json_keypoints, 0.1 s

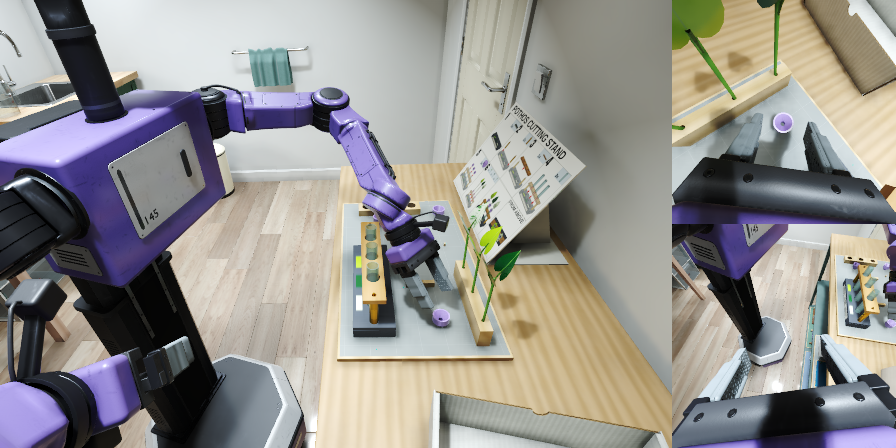R 345 -328 1107, -31 69 -66, 83 54 17, 94. L 635 71 902, 55 -30 -78, -48 -88 0, 56. Base. Camera 642 -479 1449, -29 77 -57, 95 31 -6
{"right": {"points": [382.4, -410.6, 1185.7, 297.8, -359.0, 1097.2, 392.0, -297.7, 1116.4]}, "left": {"points": [568.6, 107.0, 995.2, 617.0, 37.5, 902.1, 653.2, 104.4, 902.0]}, "base": [0.0, 0.0, 0.000]}

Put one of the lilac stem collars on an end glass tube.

{"right": {"points": [382.5, -410.4, 1185.7, 297.9, -358.8, 1097.2, 392.1, -297.5, 1116.4]}, "left": {"points": [572.1, 104.5, 986.1, 620.5, 35.0, 893.0, 656.7, 101.9, 892.9]}, "base": [0.2, 0.0, 0.000]}
